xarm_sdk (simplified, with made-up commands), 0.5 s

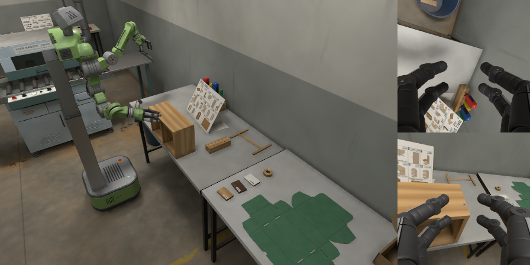R 333 -635 342, 90 -28 -35, -20 -95 25, 40, tips 19 -28 146, 18 28 147, -18 28 147, -18 -28 146. L 649 283 444, 47 4 -88, 83 31 46, 47, tips 18 31 146, 18 -32 146, -18 -32 147, -18 32 147. Base. Camera -127 -1969 1211, 40 71 -59, 86 -51 -4
right.set_servo_cartesian([332.8, -635.2, 341.8, 144.5, -64.9, 21.0])
right.set_gripper_position(271)
right.move_thumb(18.7, -28.3, 146.5)
right.move_index(18.4, 27.9, 146.8)
right.move_middle(-18.4, 27.8, 146.6)
right.move_ring(-18.4, -27.8, 146.5)
left.set_servo_cartesian([648.5, 283.4, 443.5, 152.7, 6.7, 107.2])
left.set_gripper_position(318)
left.move_thumb(18.0, 31.4, 146.2)
left.move_index(18.4, -31.8, 146.1)
left.move_middle(-18.4, -31.7, 146.8)
left.move_ring(-18.4, 31.7, 146.6)
base.move(0.0, 0.0, 0.0)

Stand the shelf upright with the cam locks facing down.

right.set_servo_cartesian([328.2, -586.1, 266.7, 146.8, -74.1, 25.5])
right.set_gripper_position(269)
right.move_thumb(18.8, -28.4, 146.4)
right.move_index(18.4, 27.6, 146.0)
right.move_middle(-18.4, 28.4, 145.9)
right.move_ring(-18.4, -28.4, 146.4)
left.set_servo_cartesian([676.9, 302.3, 457.0, 151.0, 7.5, 112.7])
left.move_thumb(18.6, 32.0, 146.3)
left.move_index(18.4, -31.6, 146.1)
left.move_middle(-18.4, -31.9, 146.7)
left.move_ring(-18.4, 32.0, 146.8)
